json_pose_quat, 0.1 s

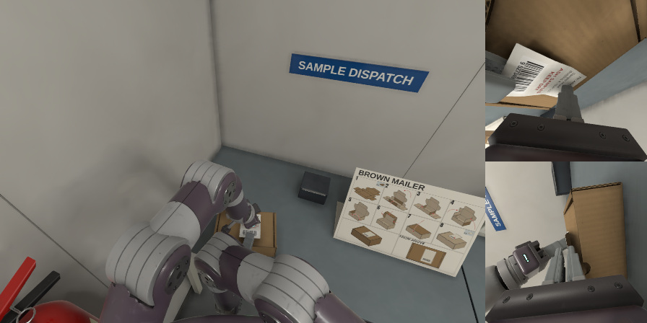R 434 -5 98, 96 -25 -14, -15 0 -99, 10. L 533 -13 93, 49 -20 -85, 80 50 34, 0. Base. Camera 22 4 877, 72 3 -69, 4 -100 0
{"right": {"position": [0.434, -0.005, 0.098], "rotation": [0.391, -0.471, 0.591, -0.526], "gripper": 0.010}, "left": {"position": [0.533, -0.013, 0.093], "rotation": [0.273, 0.499, 0.821, 0.041], "gripper": 0.000}, "base": [0.000, 0.000, 0.000]}

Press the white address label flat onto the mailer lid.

{"right": {"rotation": [0.389, -0.470, 0.592, -0.527], "gripper": 0.015}, "left": {"position": [0.532, -0.012, 0.087], "rotation": [0.270, 0.500, 0.822, 0.040]}}
